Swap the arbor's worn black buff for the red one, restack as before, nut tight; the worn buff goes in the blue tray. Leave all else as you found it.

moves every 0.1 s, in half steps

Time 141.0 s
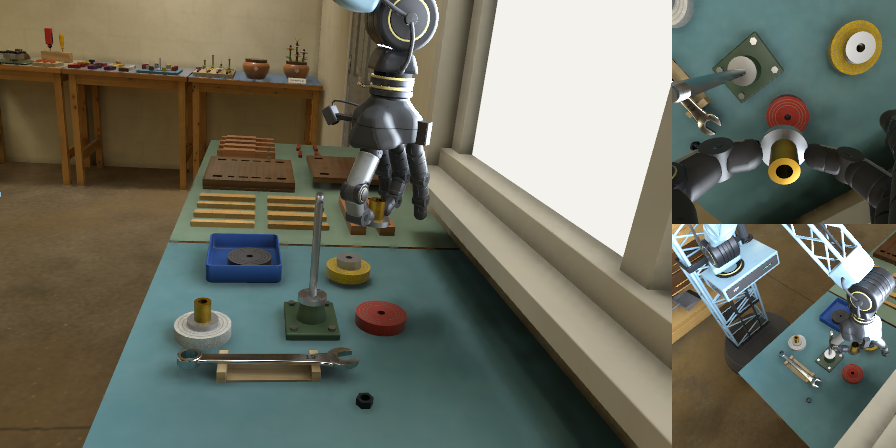C520 R522570442499600500556500583035t500469659i530597676m500528661r470595676e423444427

R495570486e521518505
R502568490
R512570492
R523568496
R527564500
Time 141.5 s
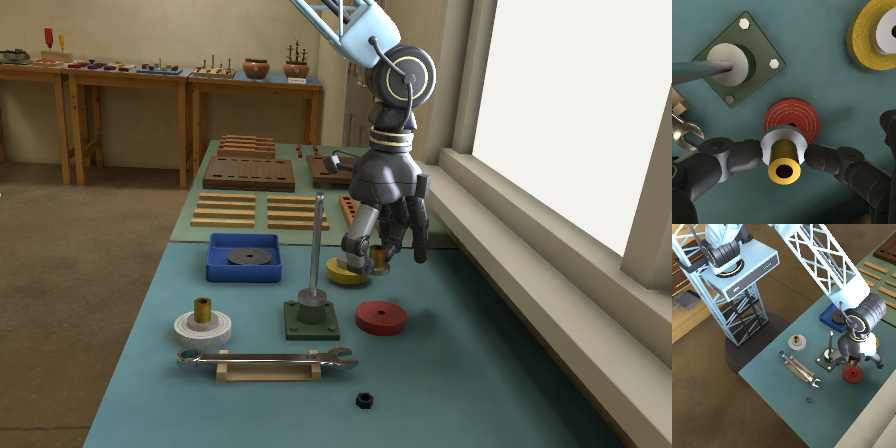C520 R525588440500600500556500583035t500469659i530597676m500528661r470595676e430451428

R524558500
R520546501
R514536501
R507518502
hold
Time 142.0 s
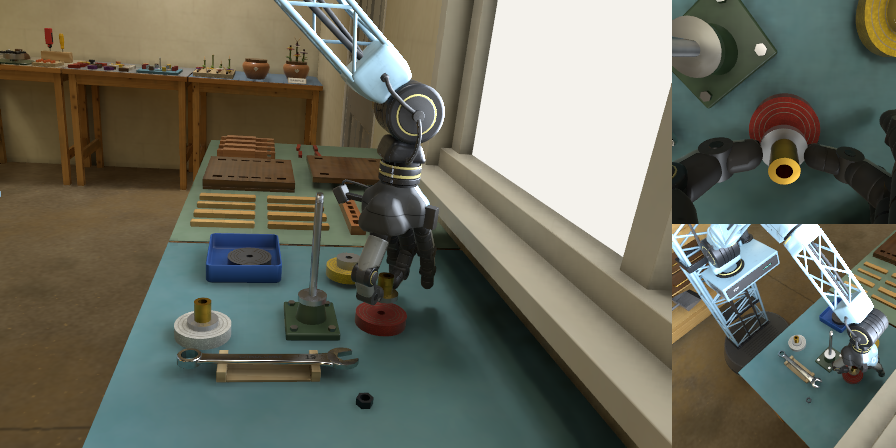C520 R529597440500600500556500583035t500469659i530597676m500528661r470595676e437458428

R500498500
hold
hold
R499512501
R499524501
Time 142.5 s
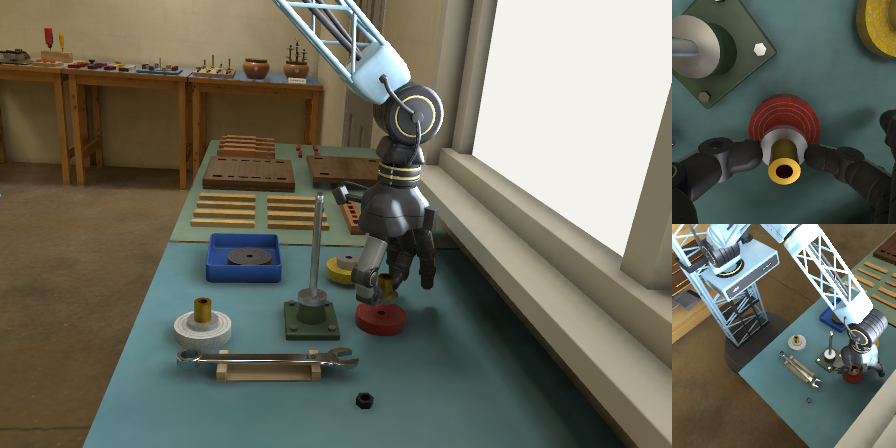C520 R528599440500600500556500583035t500469659i530597676m500528661r470595676e437459428

R499530501
R500522500
R499516499
R500514500
hold
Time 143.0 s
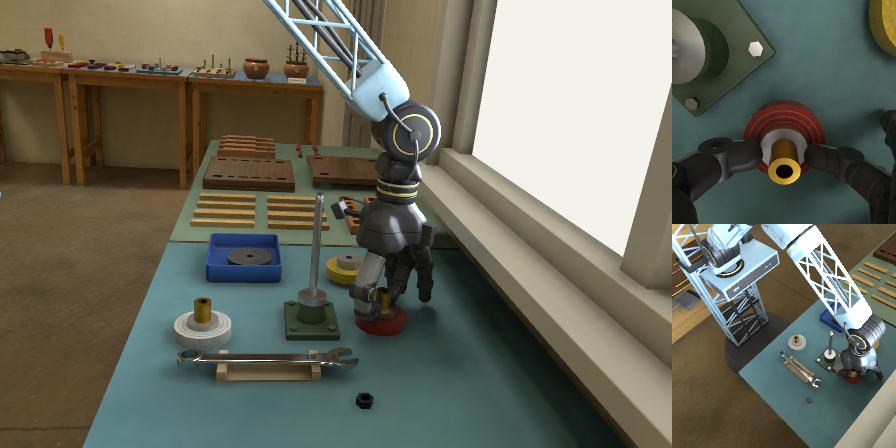C520 R528604440500600500556500583035t500469659i530597676m500528661r470595676e440461429

R500502500
hold
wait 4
R500500500
R500502500
hold
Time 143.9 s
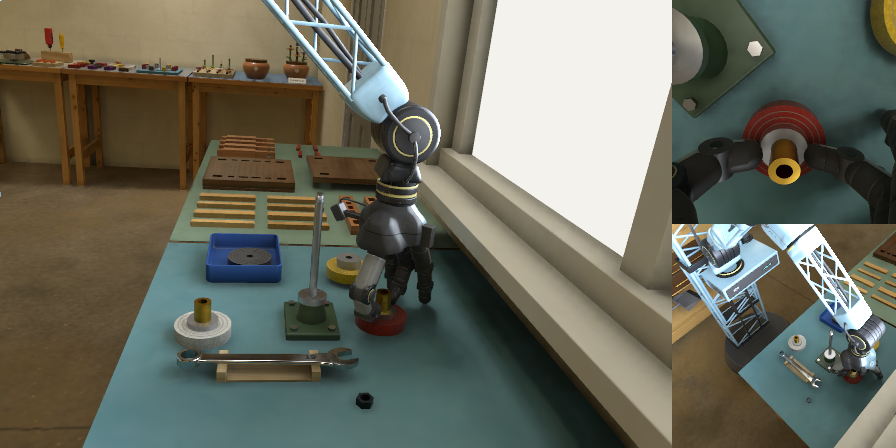C520 R528604440500600500556500583035t500469659i530597676m500528661r470595676e440462429

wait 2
Rt500505498m500492498
Rt500501500m500499500
Rt500499500m500501500
hold
Rt500498500m500502500
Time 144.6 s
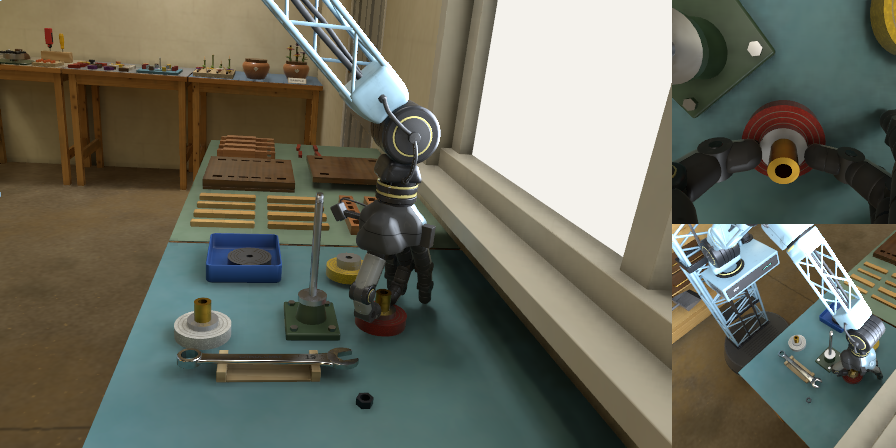C520 R528604440500600500556500583037t500468659i530597676m500529661r470595676e440462429

Rt500498500m500502500
Rt500495500i500504498m500505500r500504498
Rt500492503i500515491m500508503r500516491
Rt500490508i500520487m500510508r500522487
Rt500493507i500520487m500508508r500521486
Ri500514490r500515489
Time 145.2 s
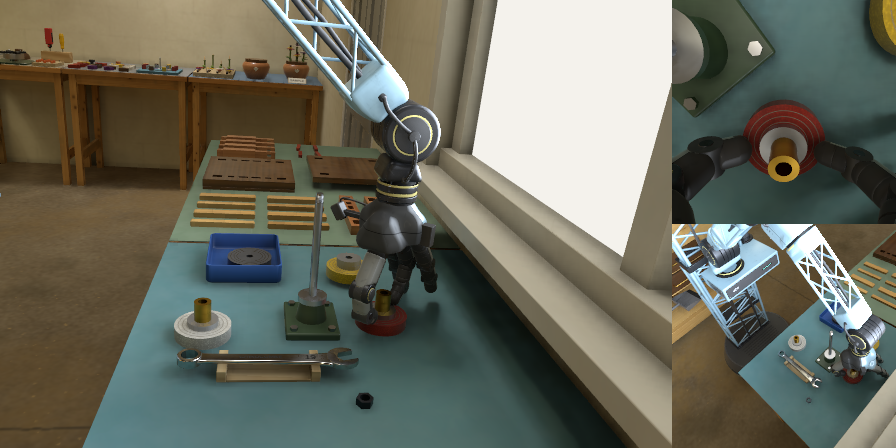C520 R528604440500600500556500583055t500459664i530615665m500537666r470615665e440462429

Rt500496503i500509493m500504503r500509493
Rt500498501i500504496m500504503
Rt500496500i500505496m500504502r500502498
Rt500499497r500501499
Rt500501496m500504501
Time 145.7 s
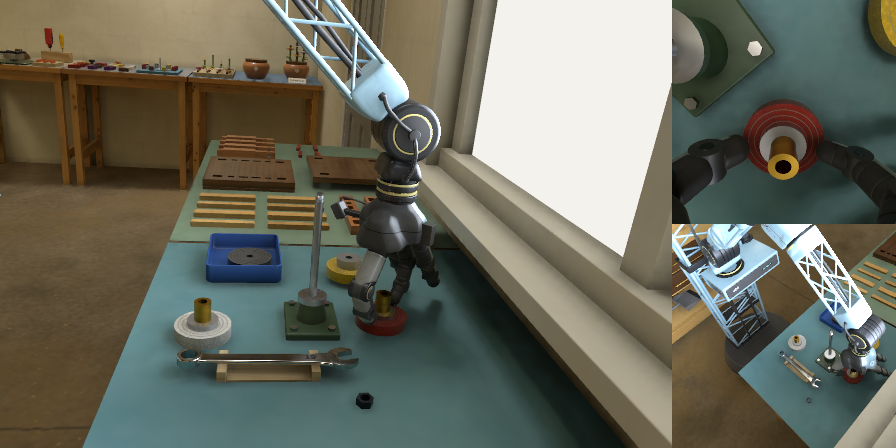C520 R529604440500600500556500583059t500457665i530624658m500540669r470622659e440462429

Rt500501500r500503497
R499504499t500500502
R499494499t500499503m500504502
R499476499
R497456500
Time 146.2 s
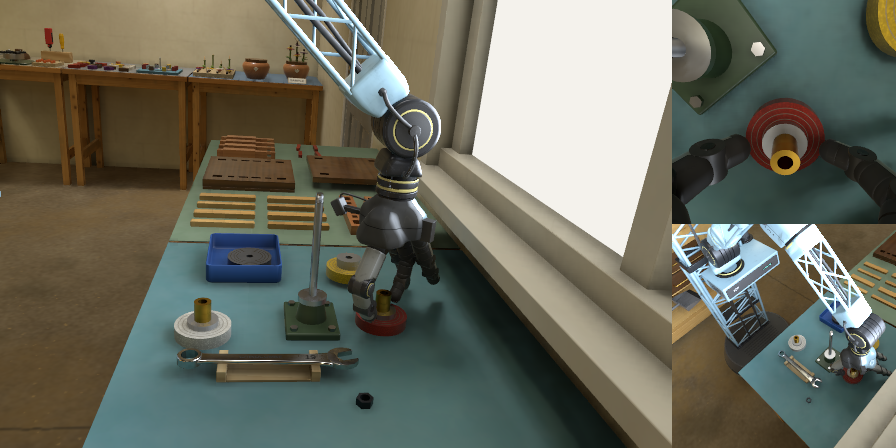C520 R528601440500600500556500583063t500457667i530625656m500543671r470622659e439460428

R493438501m500498499
R487440498
R485450498
R486468496
hold
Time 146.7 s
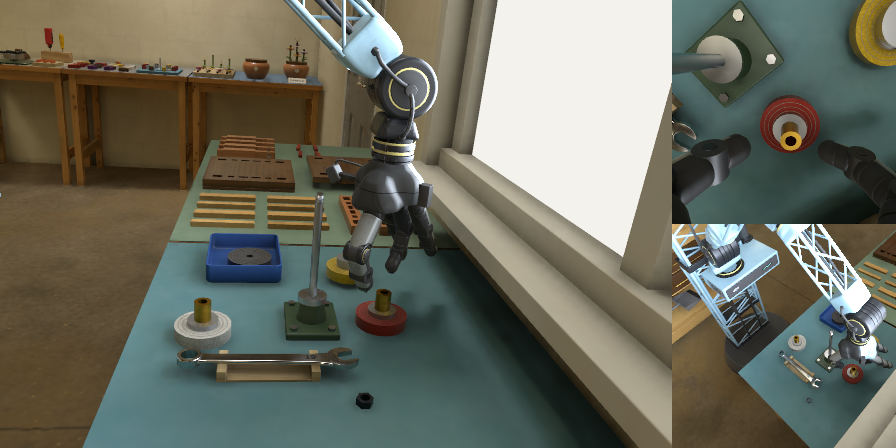C520 R525589440500600500556500583061t500458667i530625656m500541669r470622659e432453427

hold
hold
hold
Rt500499500
Rt500493505m500506504
Rt500476511m500522510
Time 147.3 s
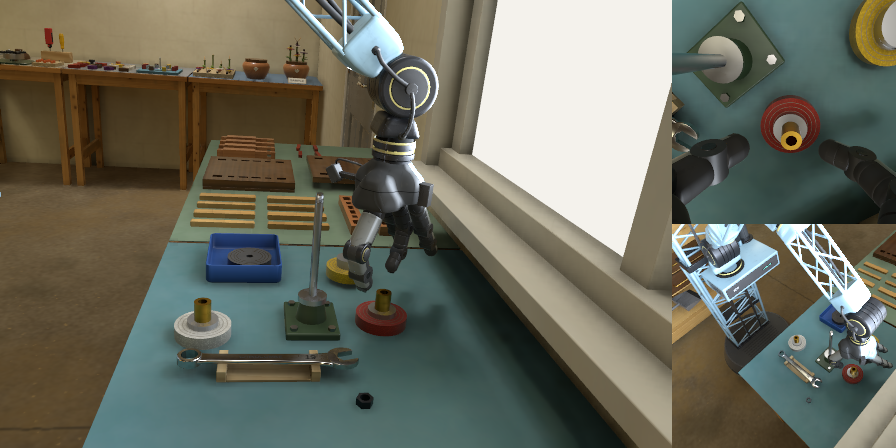C520 R525589440500600500556500583067t500454669i530625656m500545672r470622659e432453427

Rt500464511m500535510
Rt500458504m500535505
Rt500470500m500528500
Rm500516498
Rt500493498
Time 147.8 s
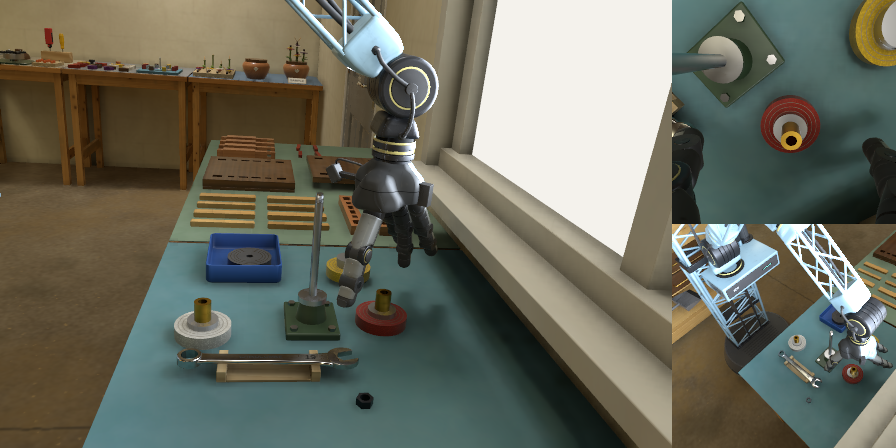C520 R525589440500600500556500583152t500409677i530625656m500589679r470622659e432453427

Rt500496498
R500500500499500499500t500500499m500499500r500503498
R500500503492502488500t500504500m500495500
R498500504483504475500t500508500m500492500
R495498507475504466500t500510500m500490500e454466565
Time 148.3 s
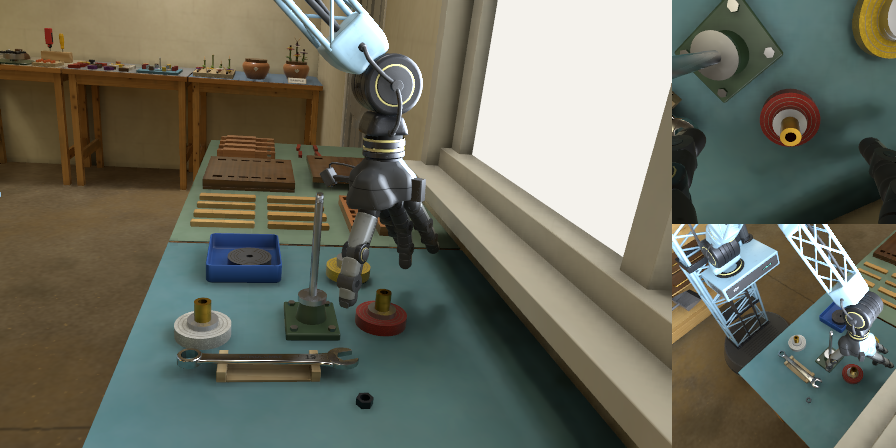C520 R526589440511599492557500582146t500414676i530625656m500583679r470624657e429450432

R495498507472504463500t500511500m500490500e454470571
R498500504474504462500t500509500m500489500e456478577
R497500505475502466500t500508499m500490499e461486583
R498500507479502470500t500506499m500490499e469496582
R500500506487500482500t500506500m500490500
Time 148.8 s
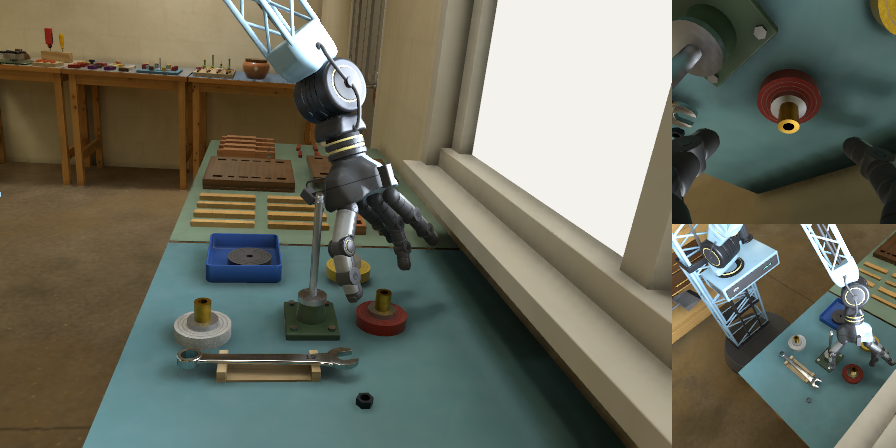C520 R526589441537589473560500580117t500426676i530625656m500567678r470625657e420445449

Rt500507500m500490500
Rt500508500m500495500
Rt500509500m500495500
Rt500509500
Rt500498500i500499501m500496500r500499501
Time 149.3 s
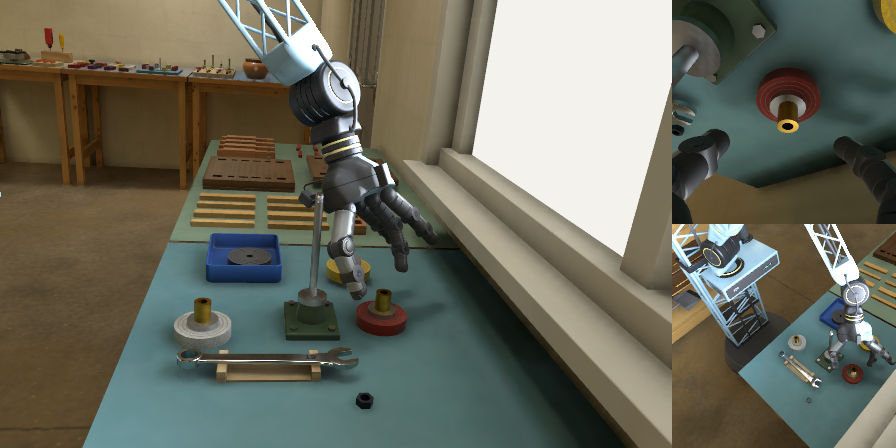C520 R526589441538588472559500581100t500436676i530625656m500559678r470625657e419446452

Rt500501500i500495504m500490500r500495504
R501504499t500499500i500499500m500499500r500501500
R506520500t500504500m500502500
R510540502t500503500i500503498m500502500
R507560502t500505500m500503500
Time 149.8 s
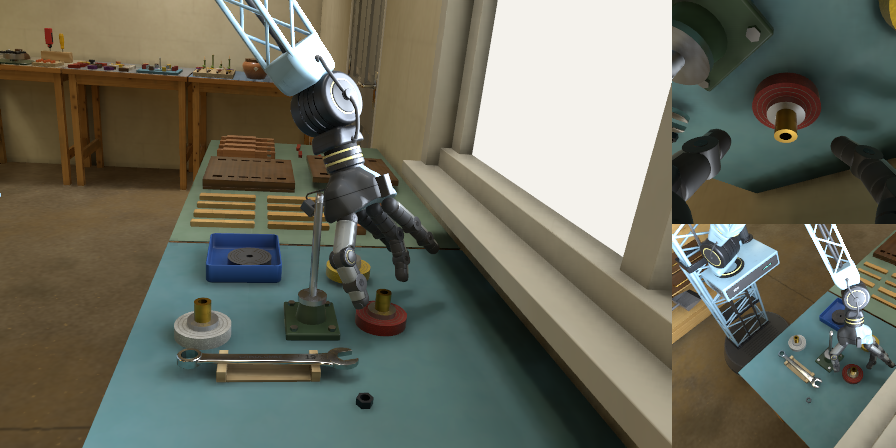C520 R527594441537588472559500580096t500437676i530625656m500556678r470625657e421448454

R503564500
R500550500
R500534500
R500524500
R500520500
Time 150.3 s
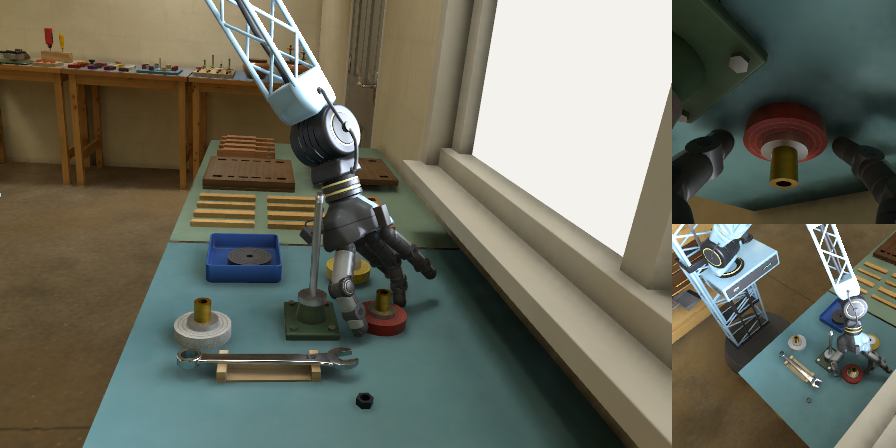C520 R527605441538588472559500580095t500440676i530624657m500558678r470625657e426455459

hold
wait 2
Rt500501500m500498500
Rt500505500m500494500
Rt500508500m500491500
Rt500511500m500488500
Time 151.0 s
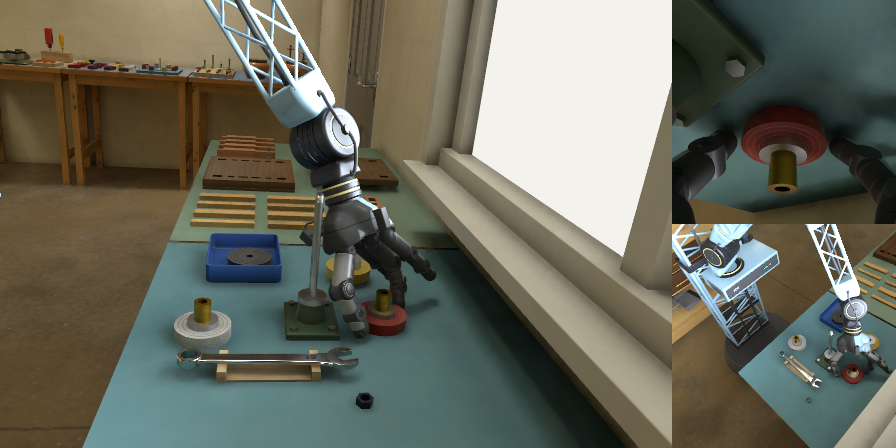C520 R527605441538588472559500581086t500444676i530624657m500553678r470625657e427456459

Rm500488500
Rt500509500m500488500
Rt500499500m500499500
Rt500502500i500499501m500496500r500497502
Ri500496504m500495499r500493506
Rt500504500i500494505m500494500r500493506
Ri500494505r500493505
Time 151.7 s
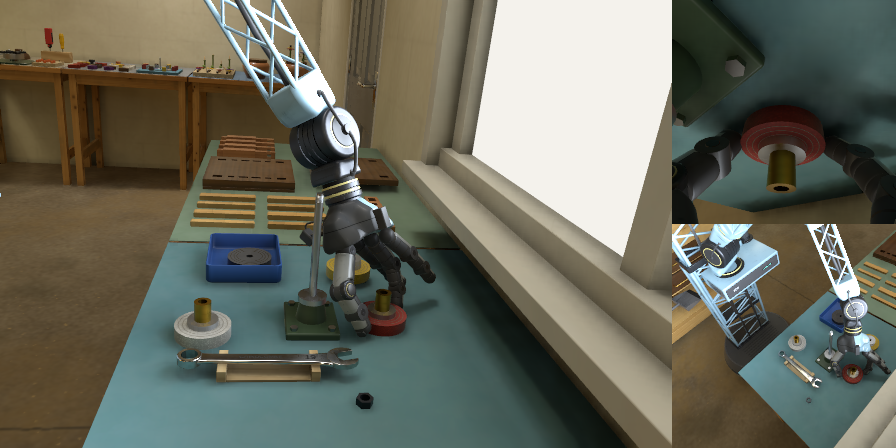C520 R527605441538588472559500581076t500448676i530621660m500547678r470620661e427456459

Ri500495504r500492506
Rt500504499i500494504r500492506
hold
Ri500495503r500495503
Ri500494504m500494500
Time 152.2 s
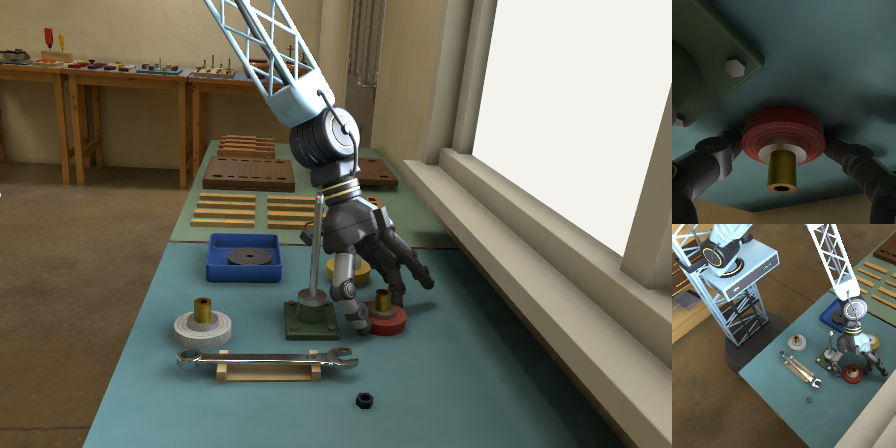C520 R527605441538588473559500581074t500449676i530612666m500547678r470609669e427456459

hold
R499500499
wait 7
R500498500
hold
hold
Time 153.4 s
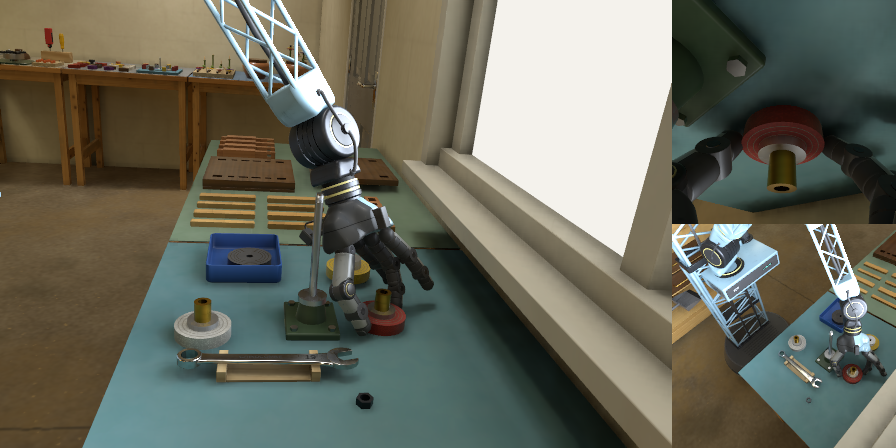C520 R527605441538588473559499581073t500450676i530610668m500546678r470608669e426455459

R500498500t500504500m500494499
R500496500
R500492500
R500482503
R500468508500494500500
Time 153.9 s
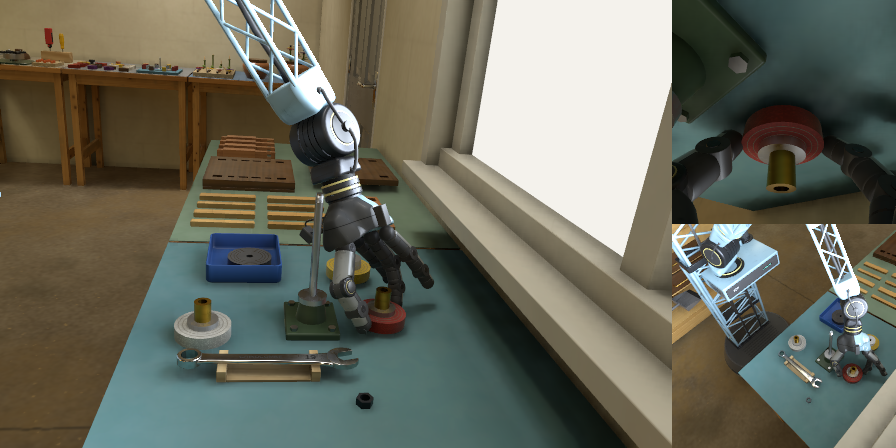C520 R527604441538588472559500581073t500450676i530608669m500545678r470608669e426455458

R498454518500486500500
R496444525500480500500
R494438529500480500500
R494436527500482500500
R496434517500486500500
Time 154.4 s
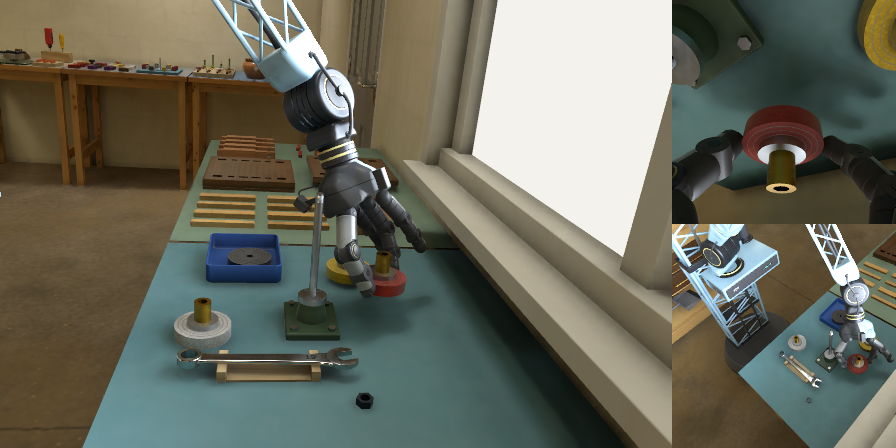C520 R526590447542588478547500588072t500450676i530608669m500545678r470608669e418445452

R497432508500488500500
R497430503
R496430496
R495432494
R492432491
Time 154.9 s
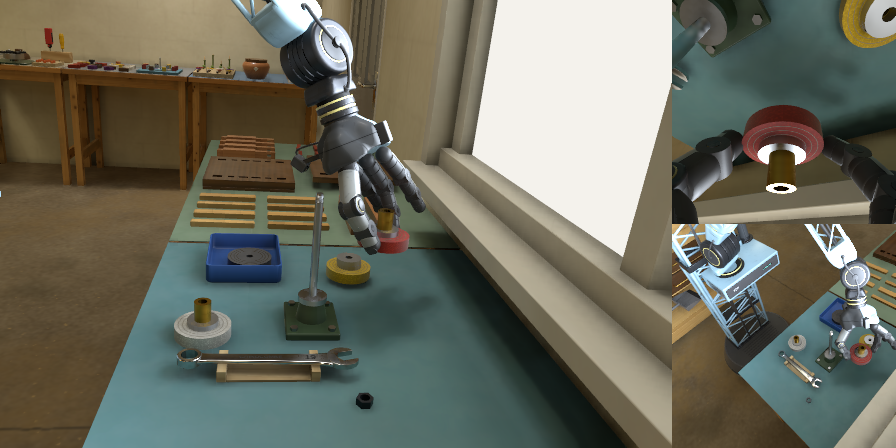C520 R525573448543588480542500591072t500450676i530608669m500545678r470608669e410437444

R488432489500504500500
R485432489
R481434488500506500500
R477436486500508500500
R468442485500510500500
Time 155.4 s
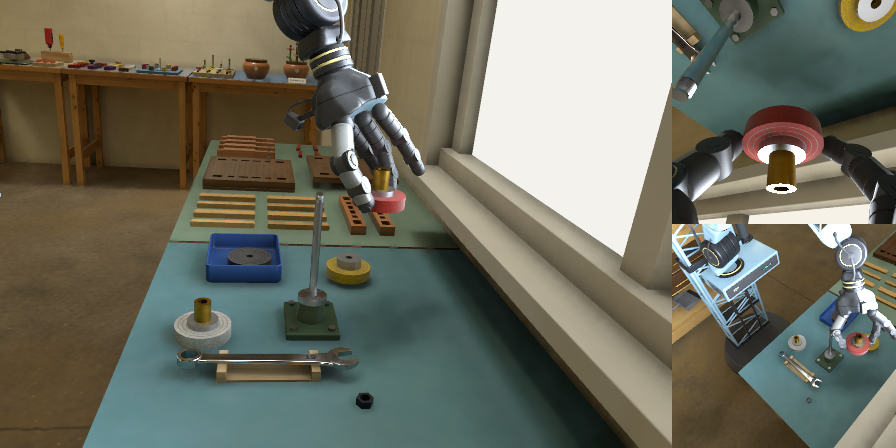C520 R521556445542588479546500589072t500450676i530608669m500545678r470608669e399429439

R461448484499512501500
R450464480499512501500
R443478478500514500500
R437492478500514500500
R437498478500512500500
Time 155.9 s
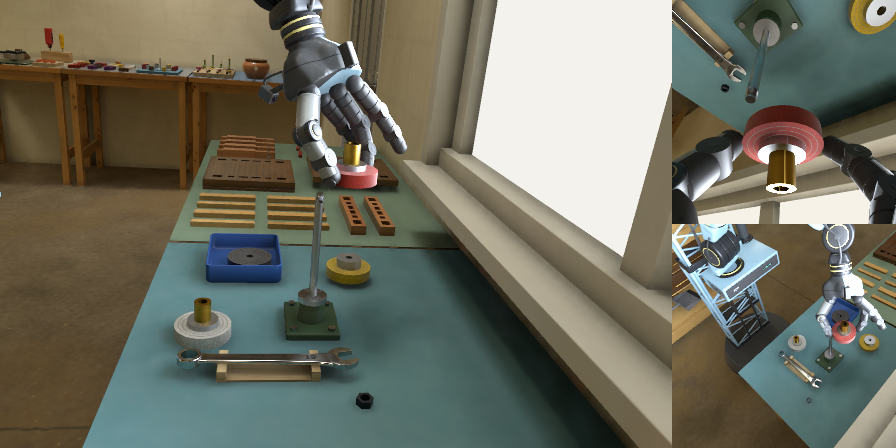C520 R510548441540588475554500584072t500450676i530608669m500545678r470608669e387423436

R447502480500510503500
R460502485500508503500
R478502493
hold
hold
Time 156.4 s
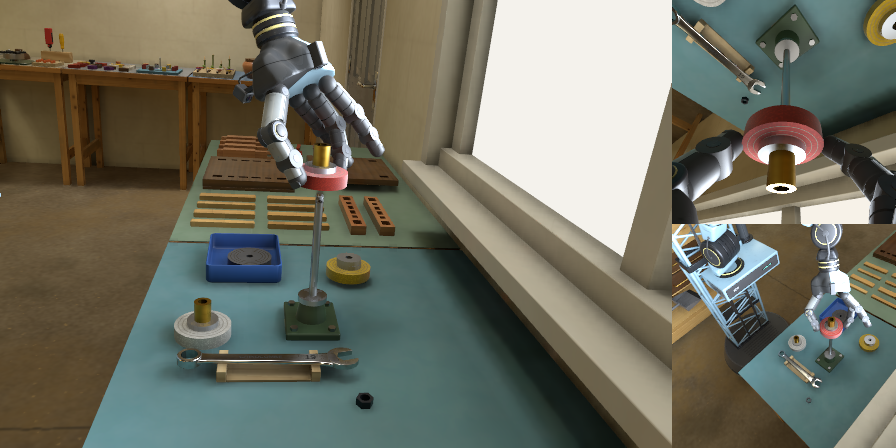C520 R500549437538588472559500581072t500450676i530608669m500545678r470608669e382421435

R501498499500502500500
R500498500
hold
hold
R500510500
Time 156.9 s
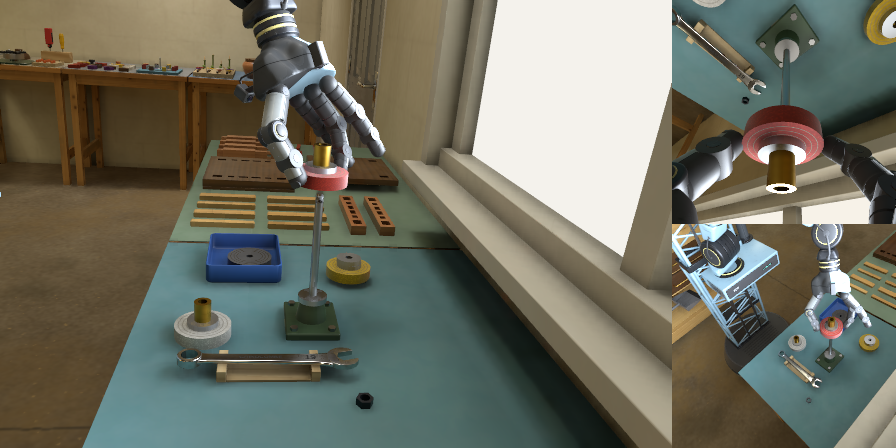C520 R500549437538588472560500580072t500450676i530608669m500545678r470608669e382421435

R501518501
R501522501
R501516501
R500512500
R500508500
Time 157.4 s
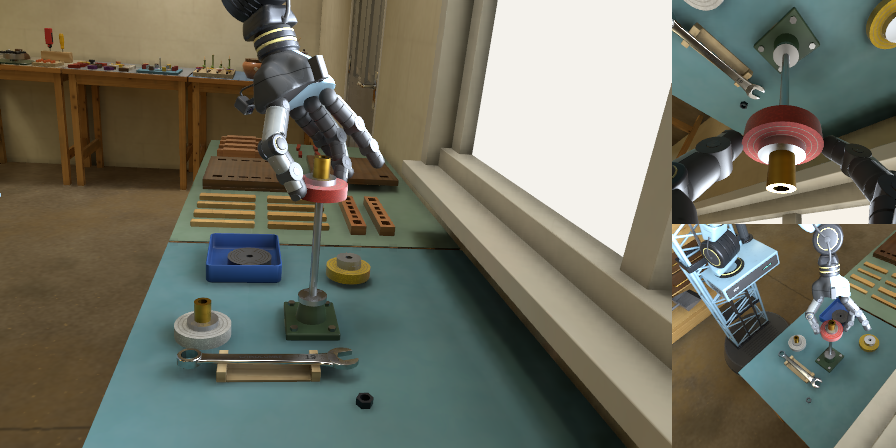C520 R500554437537588472560500580072t500450676i530608669m500545678r470608669e384422437

R500506500
hold
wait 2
R500502500
R500506500
R500508500
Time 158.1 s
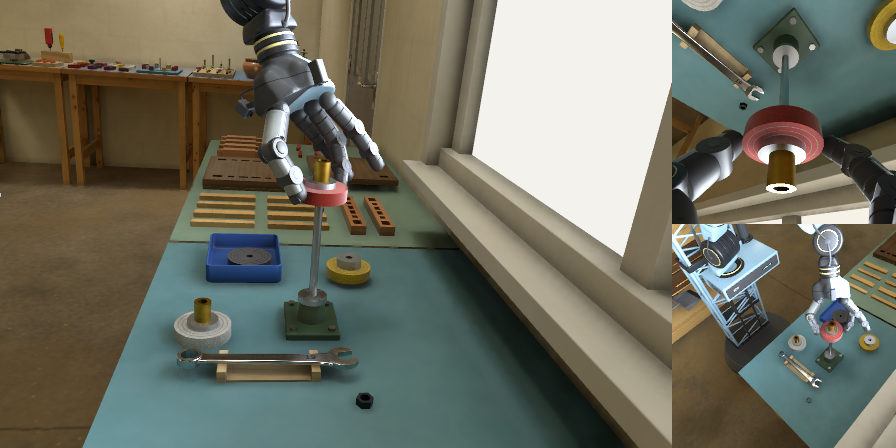C520 R500555437538588472560500580072t500450676i530608669m500545678r470608669e385423437

R501508501
R500504500
R499502499
R497500497
R497500497
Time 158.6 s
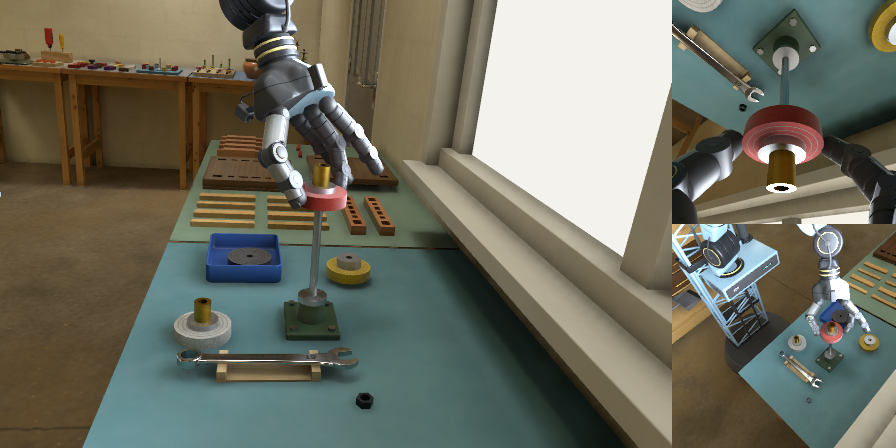C520 R500556437538588472560500580072t500450676i530608669m500545678r470608669e386423437

R499500499
R500500500
R501500501
R503500503
R501502501
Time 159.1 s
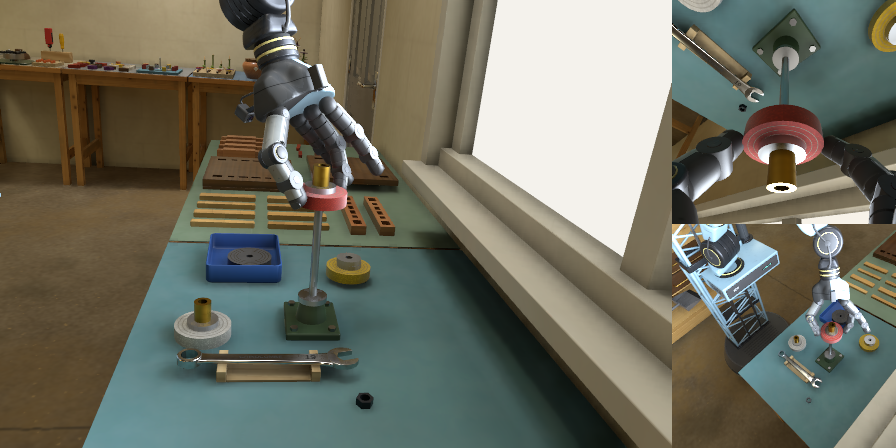C520 R500556437538588472560500580072t500450676i530608669m500545678r470608669e386423437

R499500499
R499500499
hold
hold
R500502500
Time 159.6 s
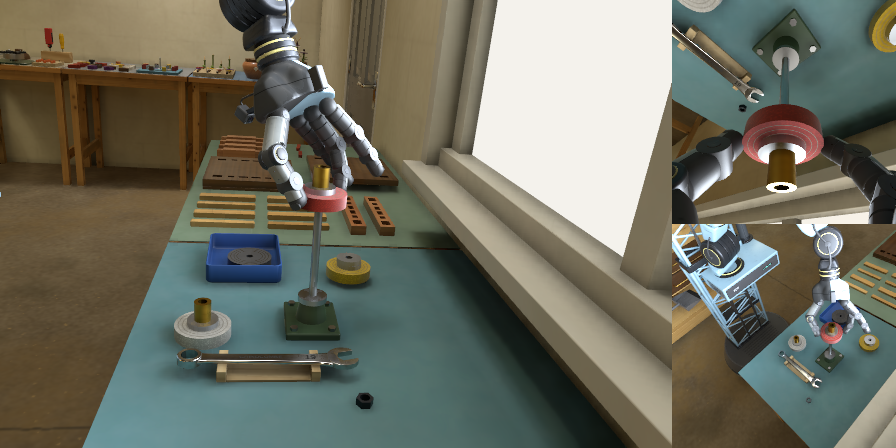C520 R500557437538588472560500580071t500450676i530608669m500545678r470608669e386423437

R500504500503500500500
R500506500
R499506499
R497506500
R499506501
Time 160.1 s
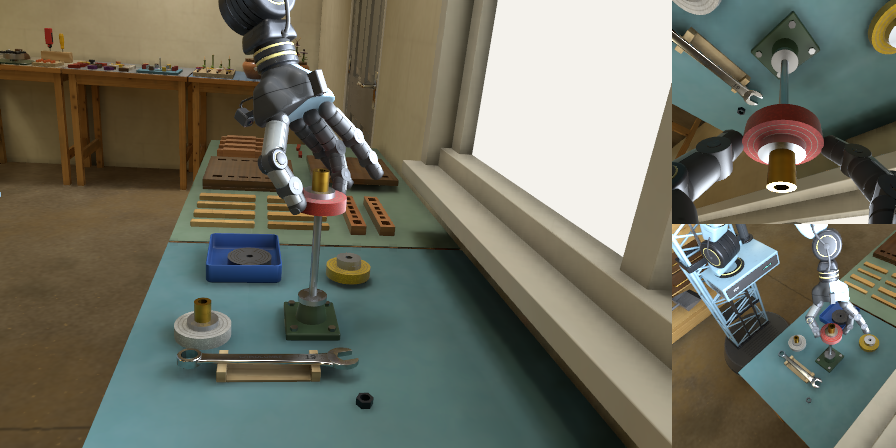C520 R500558437537589473560499580071t500450676i530608669m500545678r470608669e387423437

R500504500
R500504500
R499506499
R499506499
R500506500
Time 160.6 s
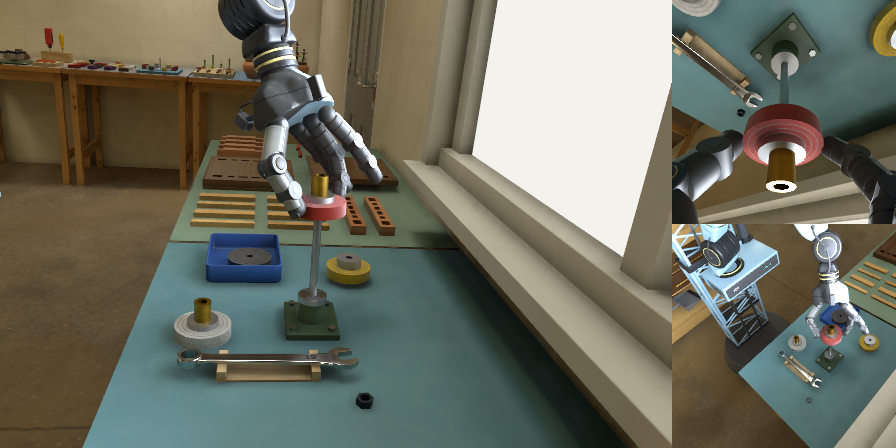C520 R500560437537589473560499580071t500450676i530608669m500545678r470608669e388424438

R500506500
R500508500
R500510500
R500510500
R500512500
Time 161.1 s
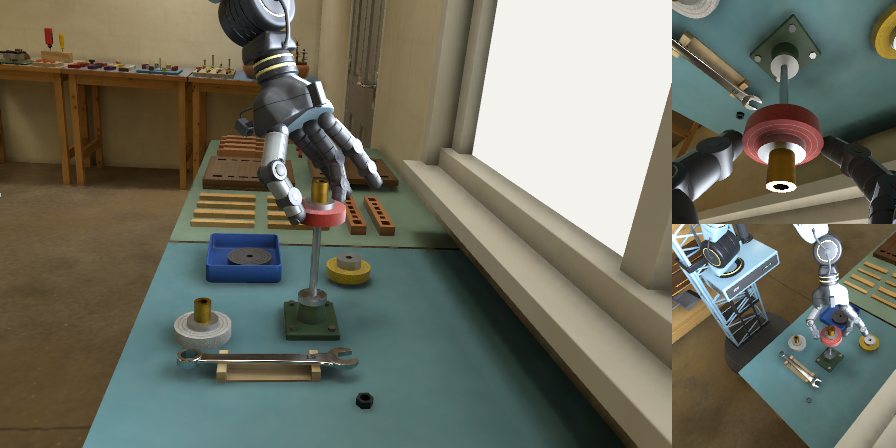C520 R500562437537589473560499580071t500450676i530608669m500545678r470608669e389425439

R500518500
R500526500
R500540500
R500552500
R499562499
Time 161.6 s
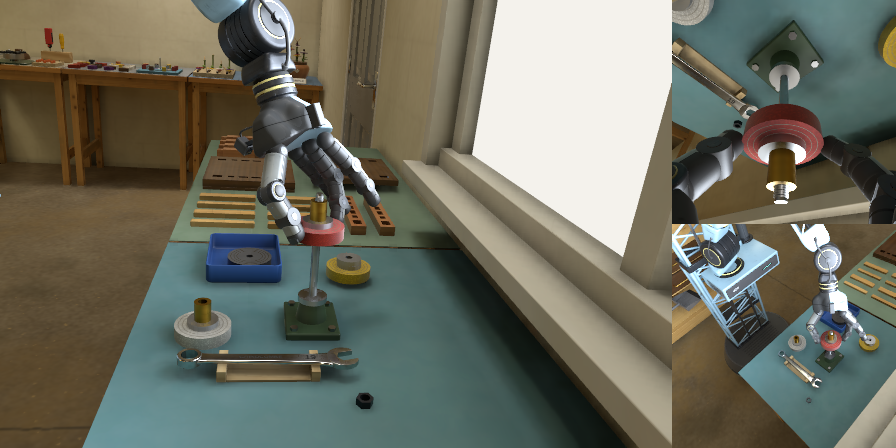C520 R500570437537589473560499580071t500450676i530608669m500545678r470608669e394427442

R500562500
R499562501t500505500m500495499
R499562501
R499560499
R500556500
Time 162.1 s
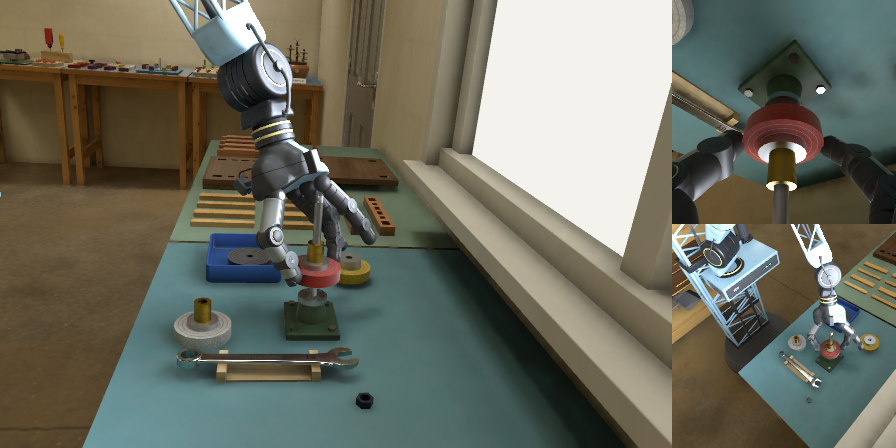C520 R500586437537589473560499580070t500451676i530608669m500544678r470608669e403434450

R500542500
R500528500
R499512499
hold
hold
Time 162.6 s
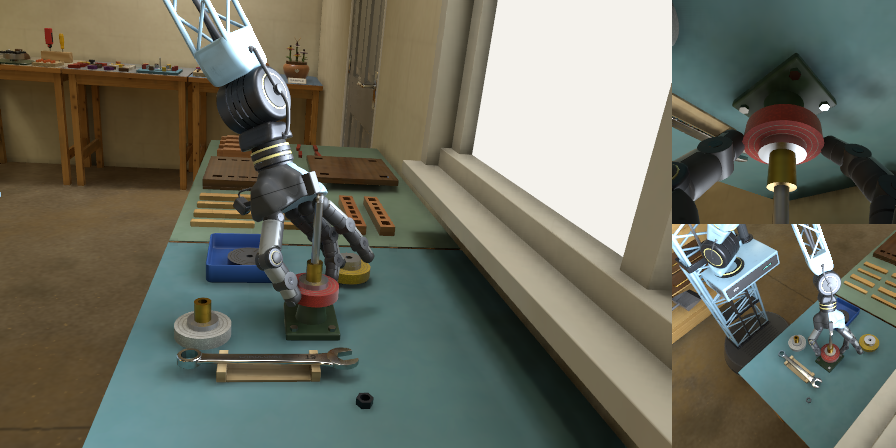C520 R500593437538589473560499580070t500451676i530608669m500544677r470608669e407438454

R500502500t500502500m500497500
Rt500499500m500499500
Rm500501500
Rt500499500
Rt500499500m500501500
Rt500498500m500501500
Rt500494500i500501499m500506500r500501499
Rt500490500i500509494m500511500r500509494
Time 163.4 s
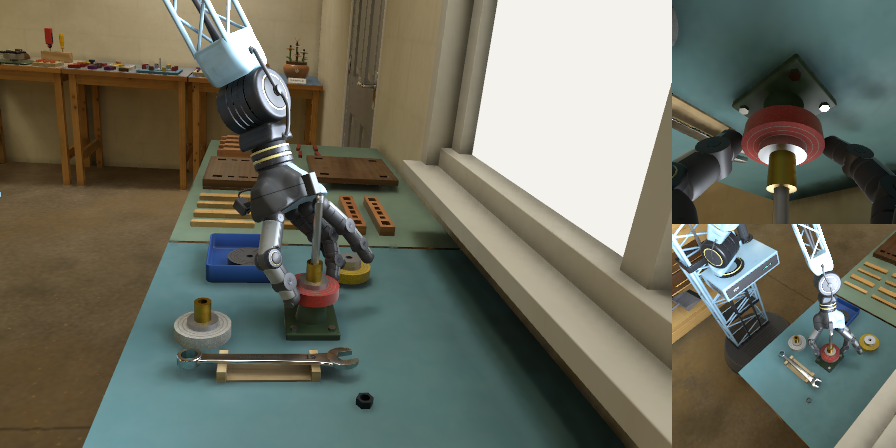C520 R500593437537589473560499580076t500448676i530608669m500547678r470608669e407438454

Rt500489500i500512491m500513501r500511492
Ri500513491r500511493
Rt500496500i500509493r500509494
Ri500506495m500501500r500506495
R499488499r500503497
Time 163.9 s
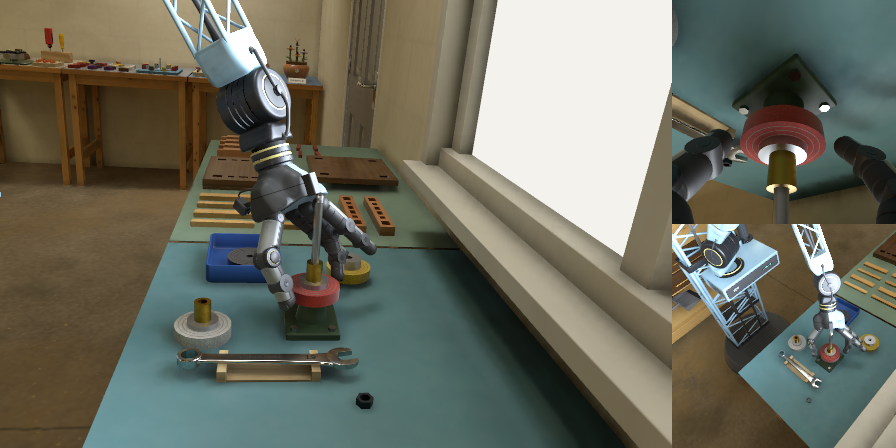C520 R500593437537589473560499580098t500439676i530623658m500559679r470622659e407438454

R499470499497500500500r500503497
R497440500r500505496
R499414501
R499396499
R500390497r500501499
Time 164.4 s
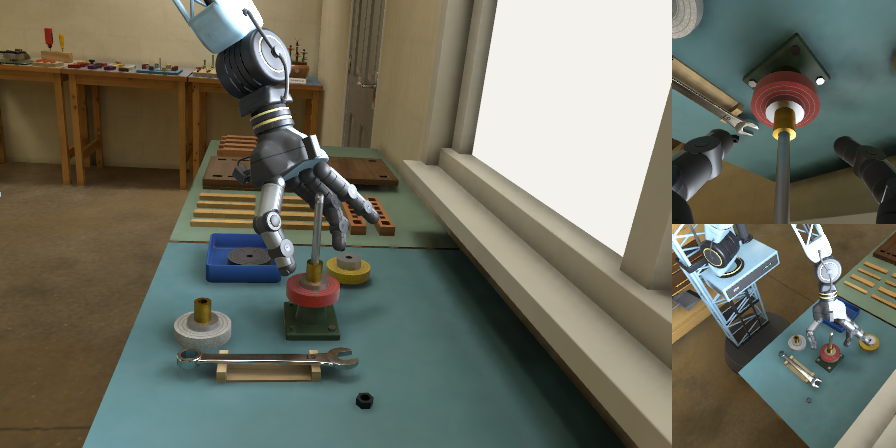C520 R500577437538588472560500580098t500439676i530624657m500559678r470625657e397430446

R501390501
R501390501
R500400500
R501416499
R501446499
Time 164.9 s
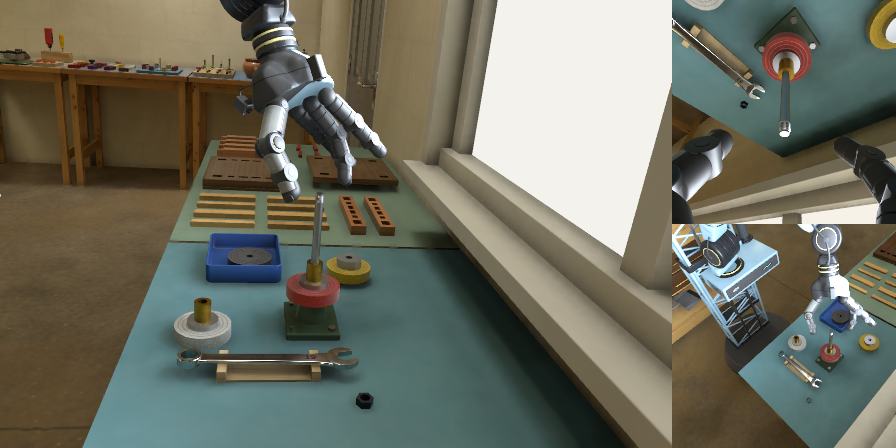C520 R500551437538588472560500580098t500439676i530624657m500559678r470625657e383422436

R501474501
hold
hold
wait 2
Rt500495501m500505501
Rt500489503m500515502
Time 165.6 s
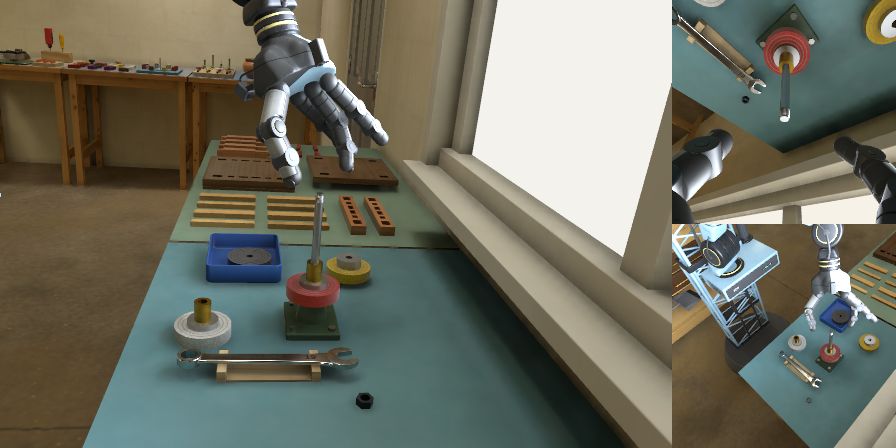C520 R500548437538588472560500580099t500438676i530624657m500560679r470625657e381421435

Rt500474501m500525501
Rt500476500m500522500
Rt500479497m500517498
Rt500490498
Rt500495498
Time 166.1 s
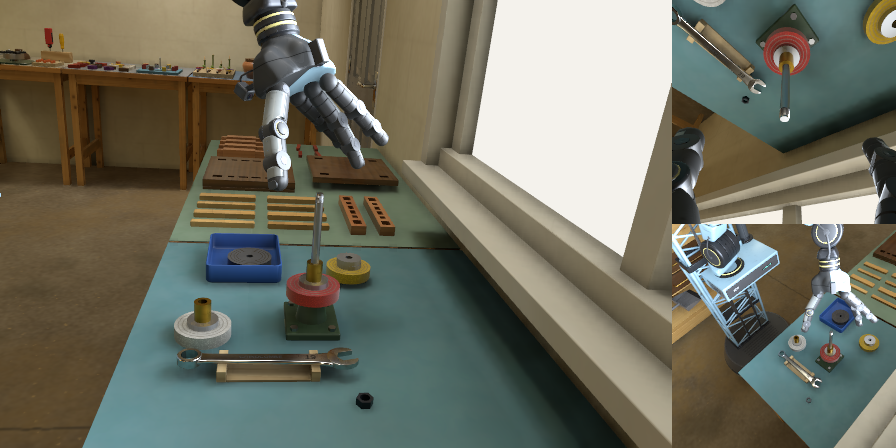C520 R500548437538588472560500580152t500409677i530624657m500589679r470625657e381421435

hold
R501498501t500501500m500499500
R509486516504502504500t500504500m500495500
R516480536507502510500t500507500m500492500
R528496564513506518500t500510499m500490499
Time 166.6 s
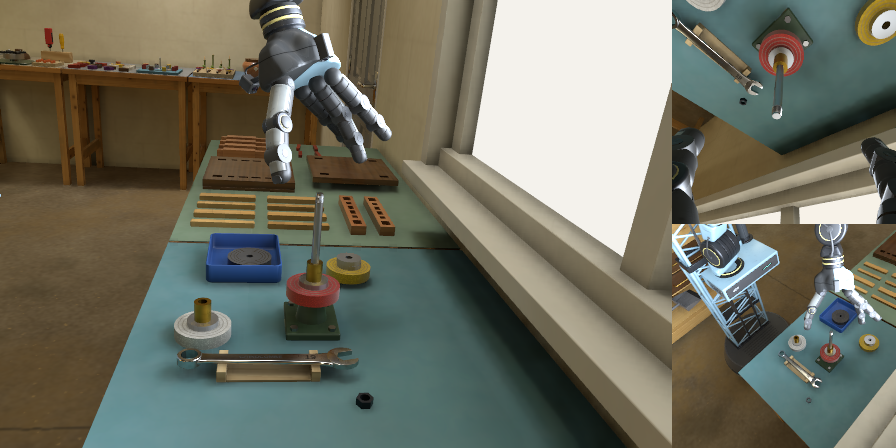C520 R501546439536589473561500580152t500411676i530624657m500587679r470625657e383422435

R535522584517508522500t500510499m500490499
R542542592520508525500t500509499m500490499
R539552589520508525500t500508500m500490500
R535562581520508522500t500506500m500489500
R534572577520506520500t500506500m500489500
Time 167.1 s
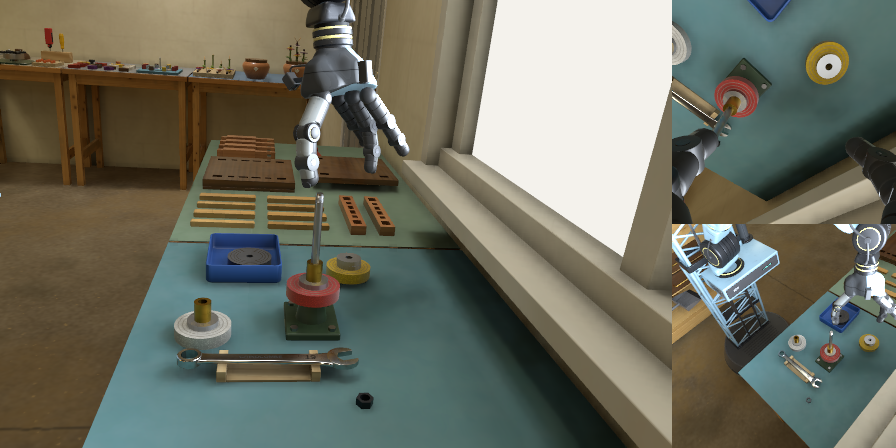C520 R510556462514598486566501575121t500425676i530624657m500569678r470625657e404432441

R529582568517506517500t500507500m500488500
R522588558515506514500t500508500m500489500
R513588542512504511500t500508500m500488500
R504586531509502508500t500508500m500488500
R509586522507502505500t500509500m500488496
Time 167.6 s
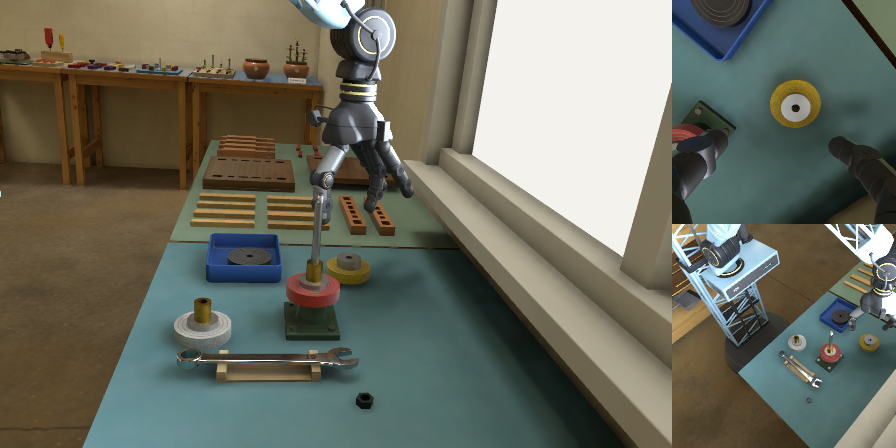C520 R515577476502600497569501573094t500435676i530624657m500552678r470625657e422446444

R513588518505502503500t500509500m500489492
R513584512t500510500m500495496
R504570504503500500500t500509500m500497496
R500540503t500509500m500499498
Rt500509495
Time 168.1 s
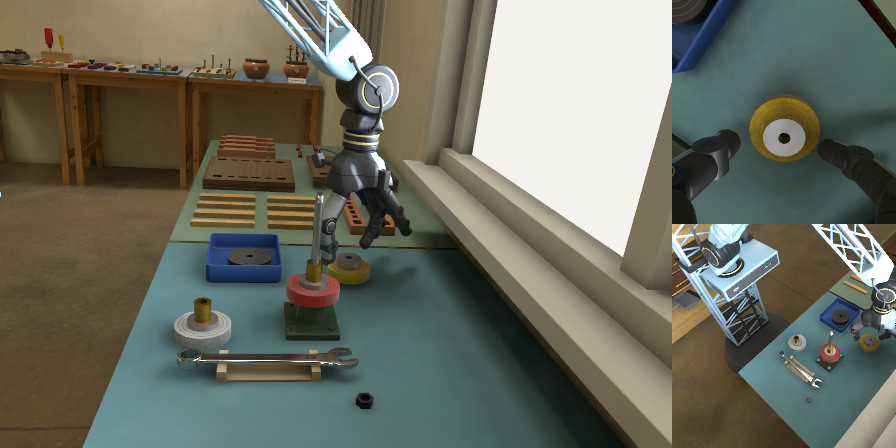C520 R516596479500600499569501572071t500447676i530624657m500541671r470625657e431456447

hold
Rt500502500i500498501m500496499r500498502
Rt500501499i500501500m500501500r500499500
R500502497t500504494m500497494
R499508499t500507490m500497493
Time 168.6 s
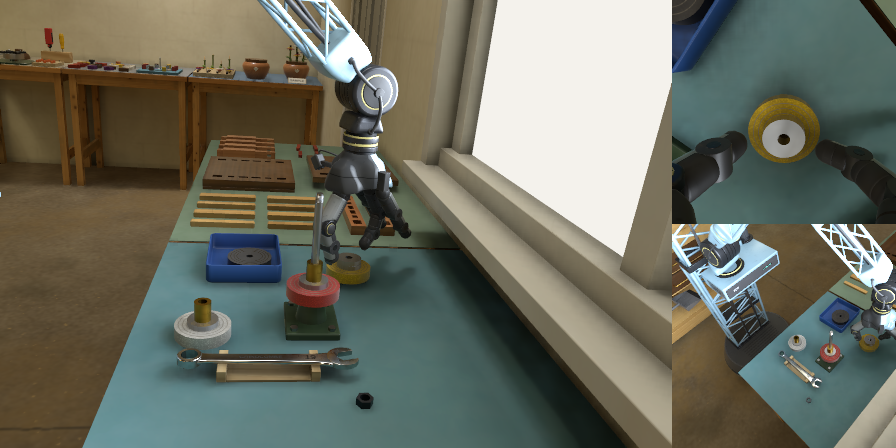C520 R517596478500600500569500572062t500454672i530624657m500539669r470622660e431456446

R499516499t500506490m500496492r500503497
R499518501t500504493
R500518500t500502496
R500516500t500501497
R500514500t500501497
